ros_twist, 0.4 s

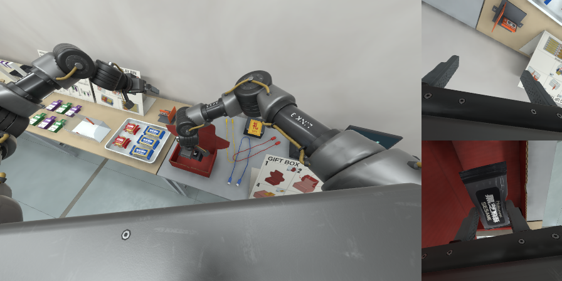R 458 66 139, 18 7 -98, -91 39 -14, 48. L 684 253 352, 57 -21 -79, 19 97 -12, 110. Base. Camera 118 -6 801, 52 -5 -86, -9 -100 0

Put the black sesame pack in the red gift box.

right_twist: {linear: {x: 0.002, y: -0.002, z: -0.018}, angular: {x: 0.00, y: 0.00, z: 0.00}}
right_gripper: {position: 0.048}
left_twist: {linear: {x: 0.000, y: 0.000, z: 0.000}, angular: {x: 0.00, y: 0.00, z: 0.00}}
left_gripper: {position: 0.110}
cmd_vel: {linear: {x: 0.000, y: 0.000}, angular: {z: 0.000}}
